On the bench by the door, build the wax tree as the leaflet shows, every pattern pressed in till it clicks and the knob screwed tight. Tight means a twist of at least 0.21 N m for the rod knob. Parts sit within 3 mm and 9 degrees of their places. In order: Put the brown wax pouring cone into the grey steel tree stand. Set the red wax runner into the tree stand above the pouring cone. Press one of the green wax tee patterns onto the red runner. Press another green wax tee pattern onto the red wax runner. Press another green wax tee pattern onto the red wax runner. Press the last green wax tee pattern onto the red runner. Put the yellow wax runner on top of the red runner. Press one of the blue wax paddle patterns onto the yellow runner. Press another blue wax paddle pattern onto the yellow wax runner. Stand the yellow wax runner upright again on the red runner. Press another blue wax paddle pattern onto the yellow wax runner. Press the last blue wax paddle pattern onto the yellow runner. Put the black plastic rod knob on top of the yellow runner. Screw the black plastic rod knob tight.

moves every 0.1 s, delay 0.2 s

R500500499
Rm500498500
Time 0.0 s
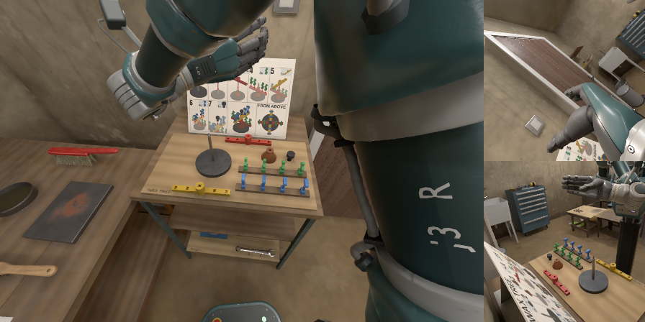C548 R499525363531486594593482467096t515488623i521606624m504606625r487607622l472604602e515493289

Ri498500500m500481499r500489501l500498501
Ri496500500m500456485r500458494l502476507
Ri495500500m502445462r502437467l506446496
Rm502459456r503450448l507439468
Ri498500500m502483469r502477457l505462455
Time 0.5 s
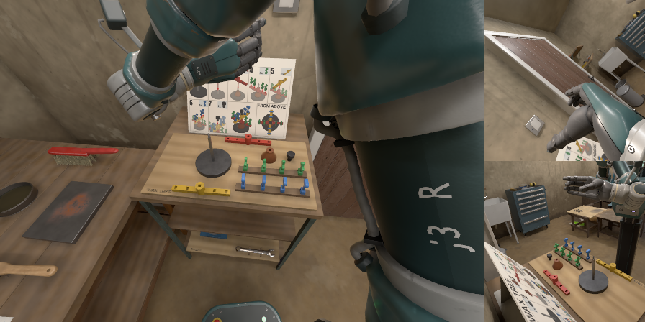C548 R499525363531487594593482467086t515488623i518605624m504572617r487577620l473589608e515493289

Rl501489465
Rm500499494l500500486
Rm500500496r500500498l501500497
Rr500500498l501500498
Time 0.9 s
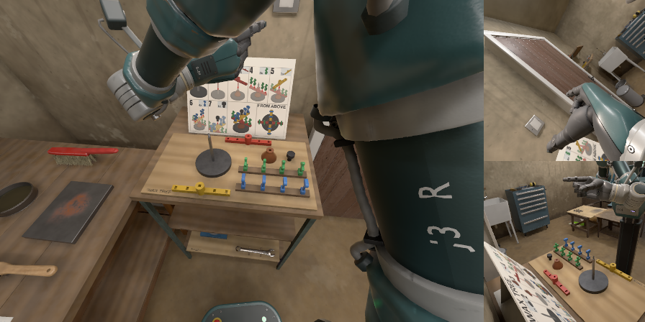C548 R499525363531487594593482467072t515488623i515605624m506544578r490539571l478538564e515493289

R500503500498500501500r500500498
R501508502495499503500r500500498
R503515505491498504500l500500499
R503522508487497506500
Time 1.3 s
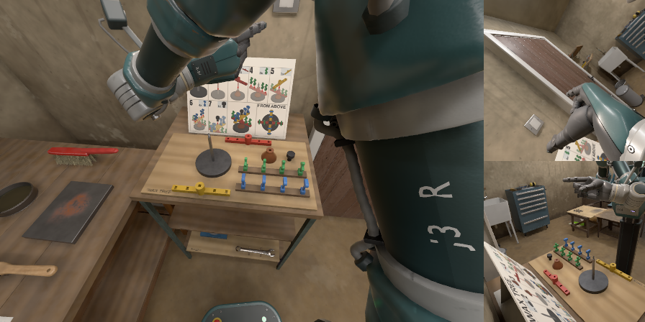C548 R499526364531489594593483467072t515488623i515605624m506544575r490539568l479538561e515493289

R503530509482497508500r500501499l500501499
R502536509479496510500
R501541508476494512500r500501499
R498547506473492515500
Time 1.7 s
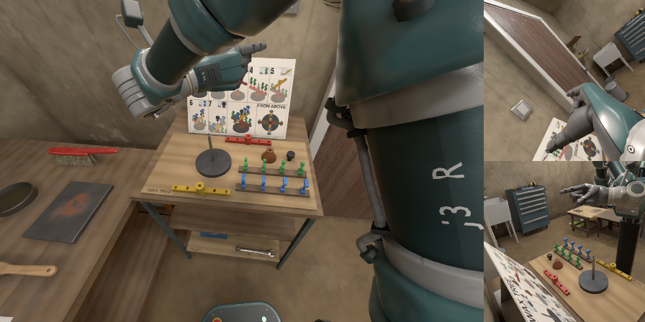C548 R500536367528510596595486474072t515488623i515606624m506544575r490540567l479539560e519494293

R494550503471490517500
R490552499470488520500
R485551495470487522500
R479547490470485525500
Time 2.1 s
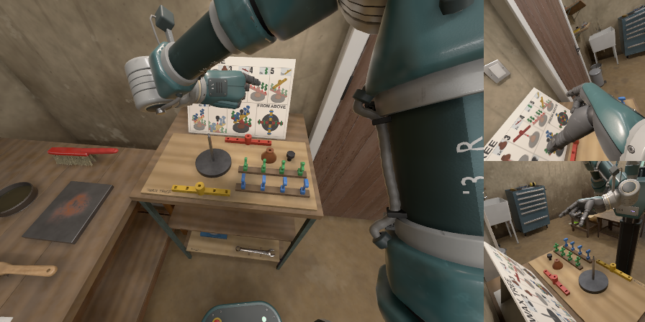C548 R498557370510549586599499488072t515488623i515606624m506544575r490540567l479539560e530497300

R473541485470483528500e544522518
R470531482472482532500e548525516
R470521479475482535500e552528513
R474510476476485538500e555532510
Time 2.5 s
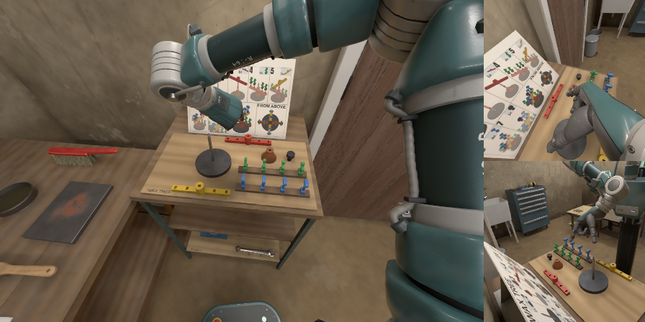C548 R488577364471577558594533503072t515488623i515606624m506544575r490540567l479539560e546505308

R479500473476490540500e557533504
R485488474477494542500e557535499
R489476477479498544500e559536493
R492462483479504548500e556537489
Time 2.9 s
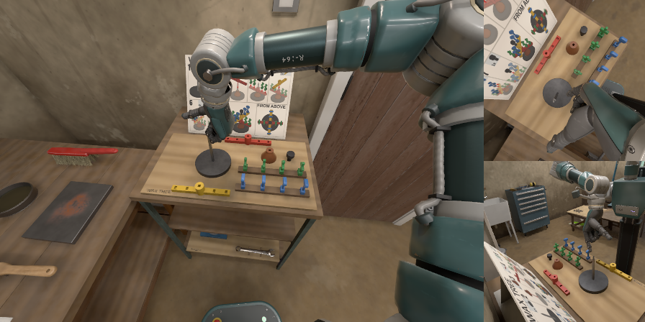C548 R476579354425562525564577499072t515488623i515606624m506544575r490540567l479539560e567516312

R489450487475514550500e546534488
R485440493468523549500e532528490
R484435499460527547500e521523493
R491435508454528545500e517520494
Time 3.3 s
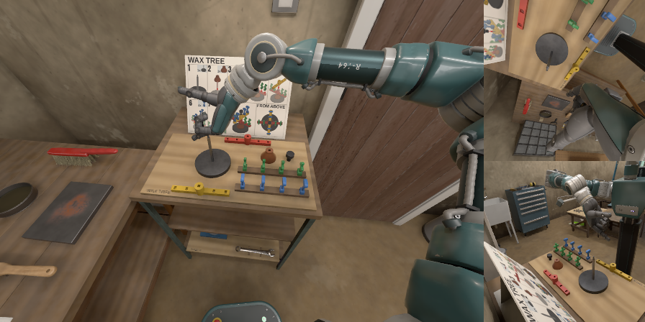C548 R471561347403510524502595467072t515488623i515606624m506544575r490540567l479539560e588529308

R503439516451527544500e516520494
R515448523449526542500
R525459528447525540500
R531471530446524539500
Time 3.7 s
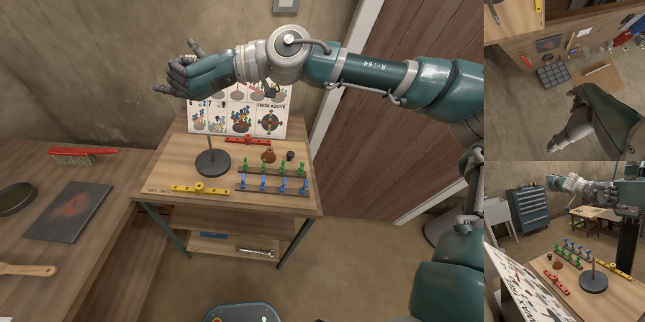C548 R471535354424483563436540435072t515488623i515606624m506544575r490540567l479539560e595536305

R535483530447523537500
R538495528448521535500e513519492
R539506524448520533500e512518492
R538517518449520531500e511517492
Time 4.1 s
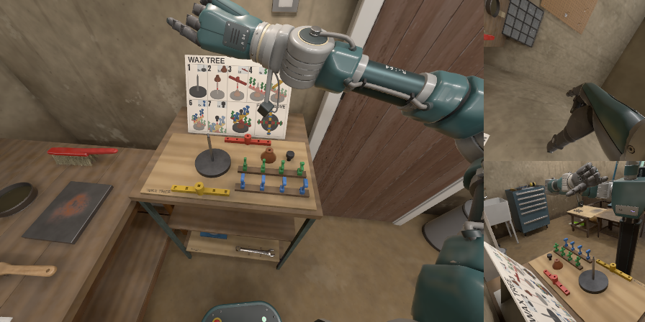C548 R485525367454509588418458462072t515488623i515606624m506544575r490540567l479539560e601542302

R536525512451519528500e511515491
R534531505454519525500e511512490
R531534498456518522500e510509490
R527534491459517519500e510509490
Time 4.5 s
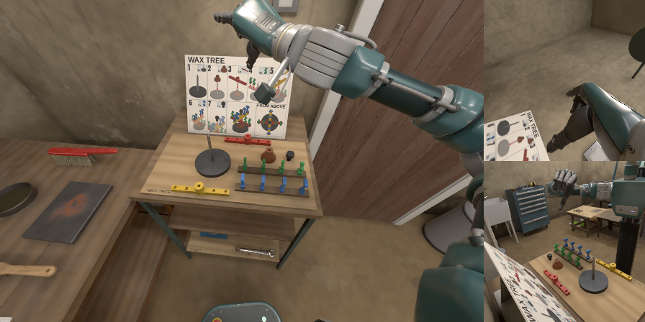C548 R501534374464553577443422527072t515488623i515606624m506544575r490540567l479539560e605548299

R524535486461516517500e509507490
R522534482464515514500e507507491
R520531479467514510500e508507491
R519528477471512507500e507507491
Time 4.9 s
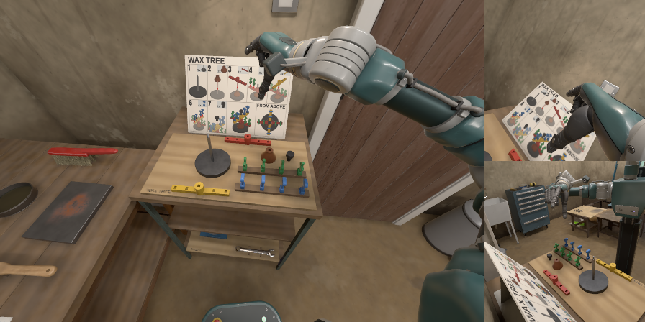C548 R513550370461579547475441577072t515488623i515606624m506544575r490540567l479539560e609552295

R519522478475510505500e507503490
R518519478478509503500e507505491
R516516479481507501500
R513514480484505500500
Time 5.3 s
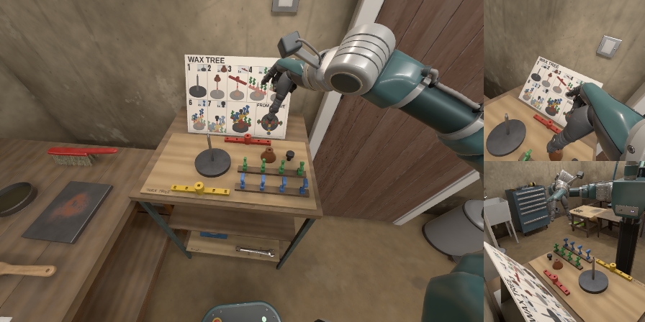C548 R521561360457588521494474596072t515488623i515606624m506544575r490540567l479539560e612554291

R511510484487504500500
R508506486490503500500e504502495
R505504490493502500500e503503497
R502503494e501502498
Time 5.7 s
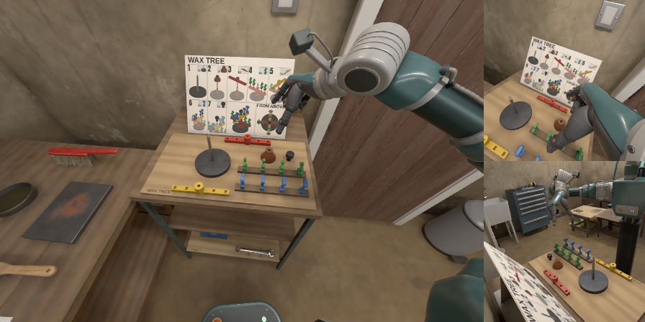C548 R526567353457590505501495600072t515488623i515606624m506544575r490540567l479539560e614555288

Re501501499
R499500498
hold
hold
R499499499
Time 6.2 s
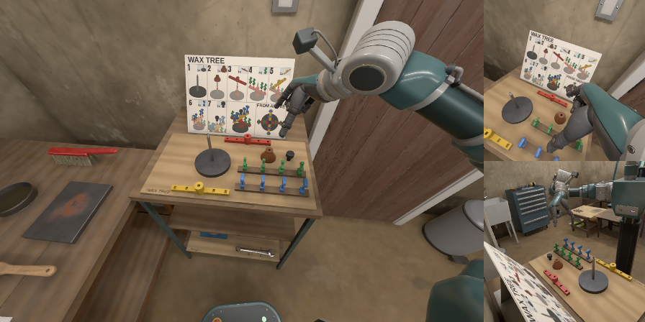C548 R527568351457590501503500600072t515488623i515606624m506544575r490540567l479539560e615556287

hold
hold
R498499498
hold
R498499498
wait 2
R499507504t500505501i500495501
R499518509t500511502i500490502
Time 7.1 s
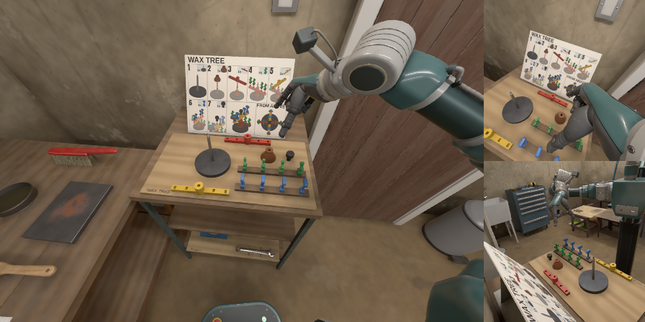C548 R527567351457590502503500600072t515488623i515606624m506544575r490540567l479539560e615556287

R500532516t500511501i500488501
R501541521t500513500i500487500
R501547523t500510500i500489500
R501549522t500511500i500488500
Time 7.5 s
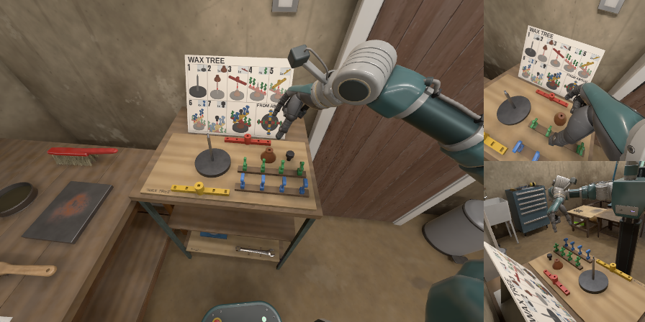C548 R527576355457590501502500600055t515499625i515593626m506544575r490540567l479539560e615558287

R500549521t500512500i500488500
R500548520500499500500t500511500i500490500
R500542516t500508500i500495500e495514503
R500533511501500499500t500502500e498508501
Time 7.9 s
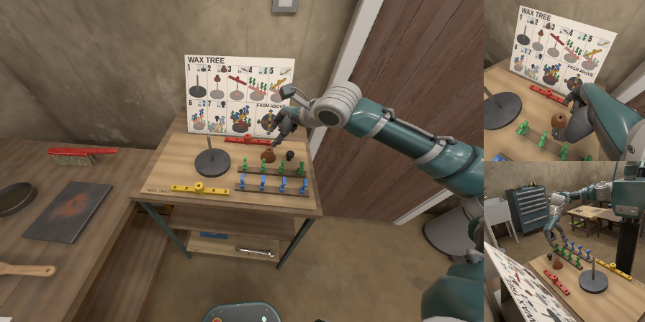C548 R528596365457590501502500600033t515513625i515578625m506544575r490540567l479539560e613566288

R499521505t500502500e499505500
R499512502t500502499i500495499m500500499r500500499l500500499
R500505500t500501500i500499500
hold
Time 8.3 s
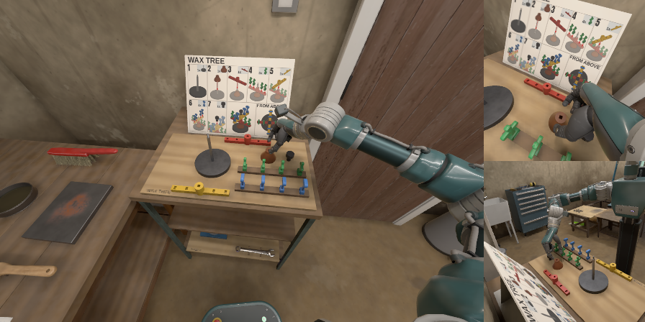C548 R528608369458591501501500600026t515518625i516575625m506544575r490540567l479539560e612570289

Rm500500501
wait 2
R499505499500500501500
R500511500t500504500i500497500
R501516500t500504499m500500499
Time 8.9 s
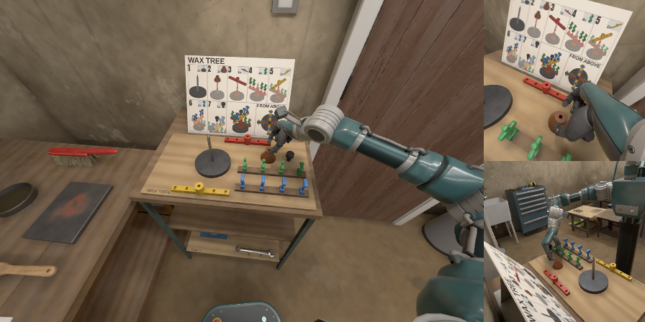C548 R528609369458591501502499600025t515519625i516574625m506544575r490540566l478539559e612571289

R500514499t500510498i500492498m500500498r500500499l500500499
R499510498t500501500i500499500m501500500r500500501l500500501
Rt500505499i500495499m500500499r500500499l501500500
Rt501509498i501490498m500500497r500500497l501500497
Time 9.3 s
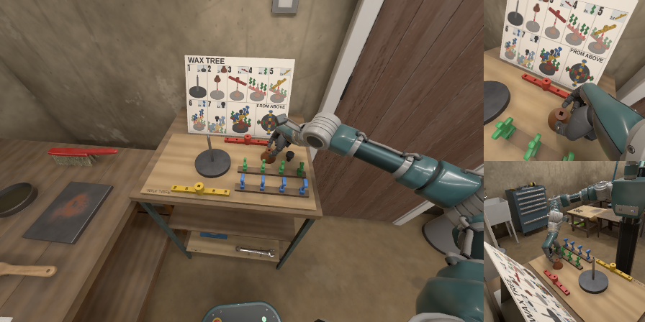C548 R529615370457590501502500600016t515526623i516569625m506544573r490540565l478539559e612573288

Rt501509498i501491498r500500497l501500497
Rt501512497i501488497m500500497r500500497
R499497499t501513497i501488497m500500497r500500497l501500498
R497489499t501514497i502487497m500500497l501500498
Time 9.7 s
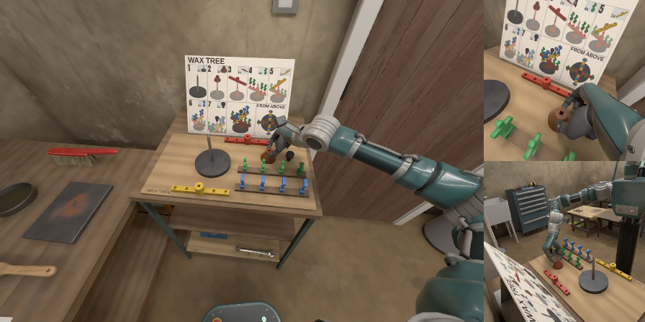C548 R529616370457590501502500600012t515528623i516566624m506544570r490540563l479539557e612573288

R493479499i502486496m500500497r500500497l500500498
R483467497t501514496i502485496m500500497r500501497l500500498
R472459495500501500500t501515496m500500497l500500498
R463456494500502500500
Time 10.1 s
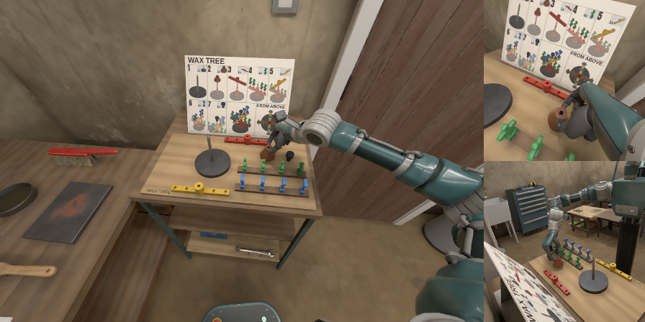C548 R527611370457590501502500600011t515529624i516566625m506544567r490540560l479539554e611572289

R460458493500502500500m500501498r500501498l500501498e479488527
R457461492500502500500e475486529
R456463492500503500500
R453465492500503500500m500501499r499501499l500501499
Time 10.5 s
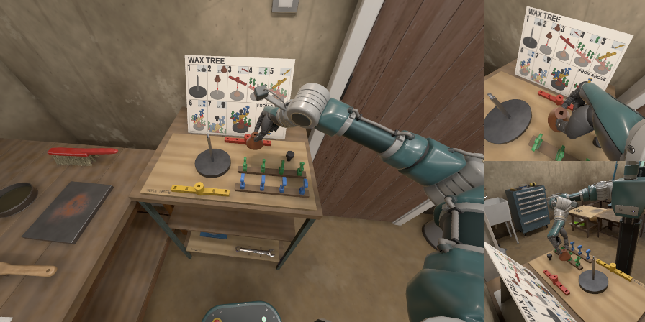C548 R513594367457590502504500600011t515529624i516566625m506544564r490541557l479540552e605569298

R452467492
R450471492500502499500
R450476492500503499500r500502500l500501500e457483526
R455488492
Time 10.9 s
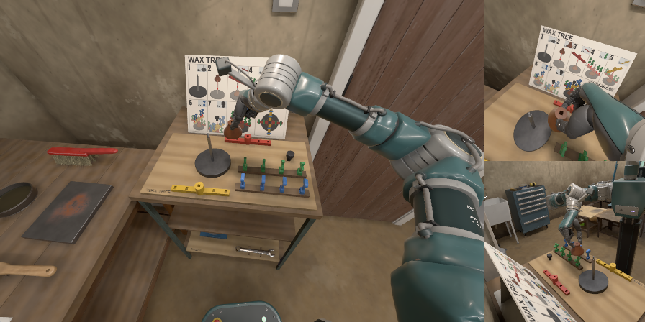C548 R495580364457590503507500600012t515529624i516566625m506545563r490542556l478541551e592563310

R465498493501501500500
R480506495
R491507497
R497506498
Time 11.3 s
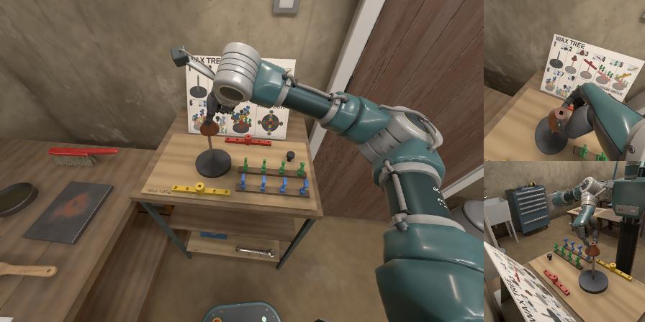C548 R479576362458590505510499599012t515529624i516566625m506546563r490543556l478542551e577559319

hold
hold
R499499499
hold
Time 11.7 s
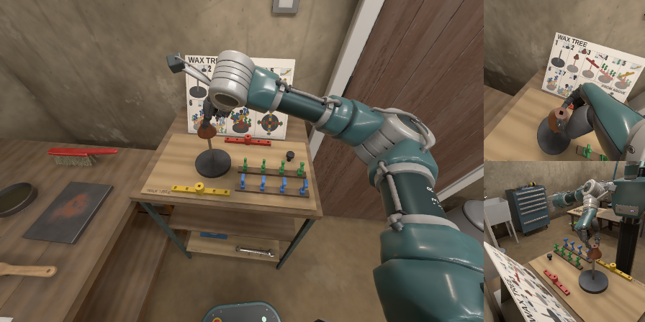C548 R478579362457590505510499599012t515529624i516566625m506546563r490543556l478542551e575560319

hold
R500502500500502501500
R501505500500503502500
R501510500
R501512499
R500513499
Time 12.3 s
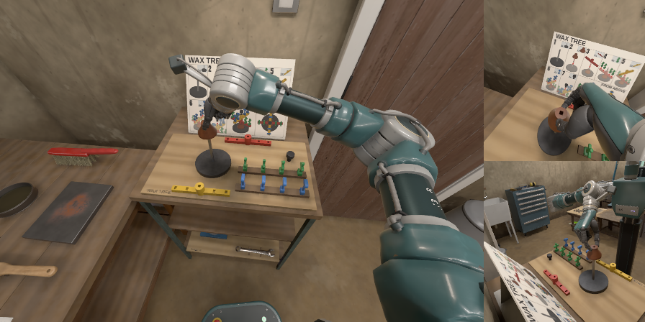C548 R478580362456590506513499599012t515529624i516566625m506546563r490543556l478542551e575561319

R499514499
R499522499
R499531498e503513497
R500537498
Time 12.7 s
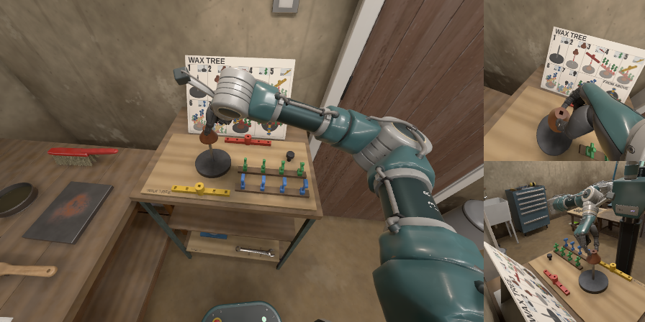C548 R478586362456590506513499599012t515529624i516566625m506546563r490543556l478542551e576564319

R500540499
R499540499
R499538499
R499529498
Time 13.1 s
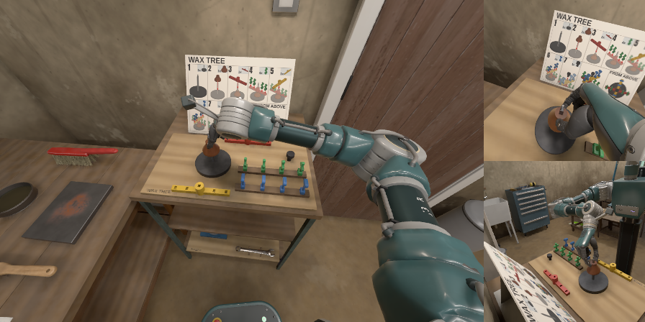C548 R479601362456590506513500599012t515529624i516566625m506546563r490543556l478542551e577571317

R500520498t501511497i501488497e502508497
R499509499t500504499i500496499
Rt500499500i500501500
Rt500499500
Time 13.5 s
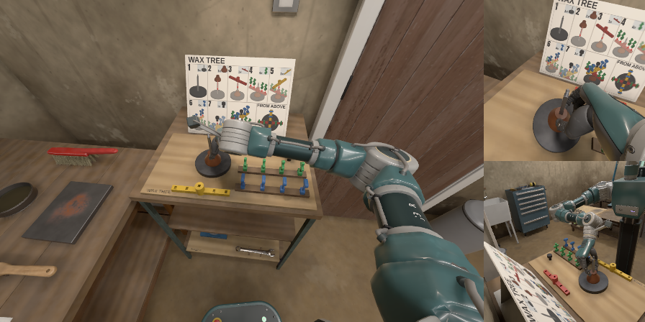C548 R478611362456589506513499599012t515529624i515566625m506546563r490543556l478542551e578577315

Rt500498500i500502500
Rt500498500i500502500
Rt500497500i500503500
Rt500497500i500501500m500500501
Rt500497500i500501500m500499505r500500503l500500503
Rt500497500i500501500m500499506r500498506l501498505
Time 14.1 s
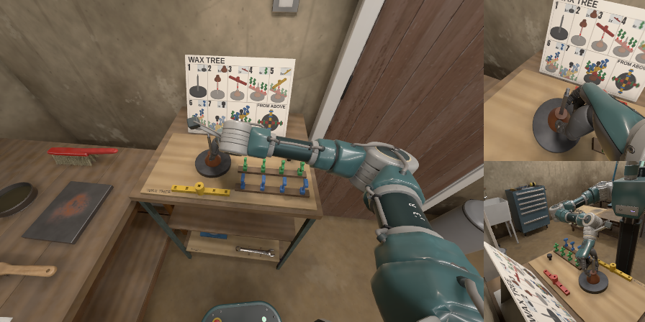C548 R478612362456590506513499599017t515526624i515570625m506546563r490543556l478542551e578577315

Rm500500506r500496505l501497506
Ri500501500m500500506r500498505l500499503
Rm500499505r500500502l500500502
Rr500500502l500500502
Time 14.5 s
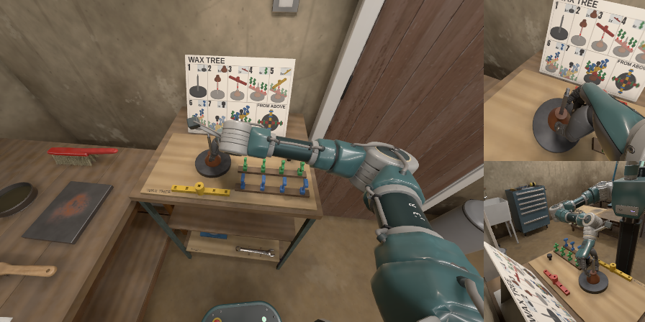C548 R478612362456590506513499599021t515522624i515571625m506545569r490541561l478540556e578577315

Rr500500502l501499503
Rm500500501l501499502
R502495499r500500502
R506487498
R509479498
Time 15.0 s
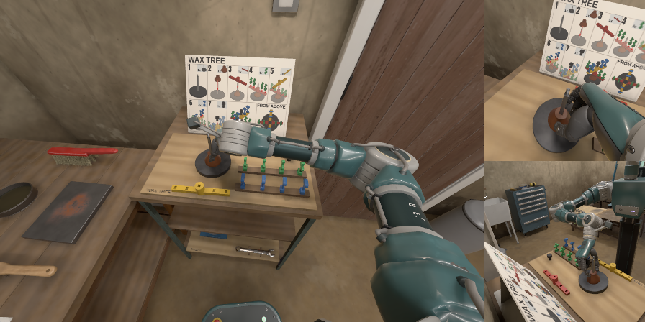C548 R478612362456590506513499599021t515522624i515572625m506543574r490540565l479539559e578577315

R509477498
R505481498
R502490498
hold
